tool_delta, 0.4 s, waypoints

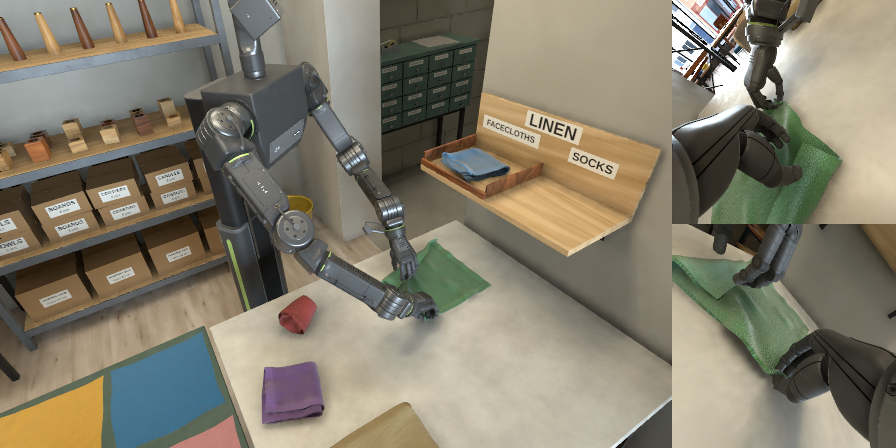R 176 897 777, 19 98 9, 76 -21 61, 3, tips 14 35 101, 18 50 103, 4 53 104, -10 51 102, -23 52 92. L 128 855 913, -2 100 5, -40 -6 92, 32, tips 13 -17 104, 17 -62 105, 4 -62 105, -10 -62 102, -23 -64 92. Base. Camera 907, -4 58 81, 100 8 0

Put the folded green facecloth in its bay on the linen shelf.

R500502502499500500497t500505498i499495499m500497500r500497500l500498500 L500499500500500500501t500501500i500500500m500501500r500500500l500500500
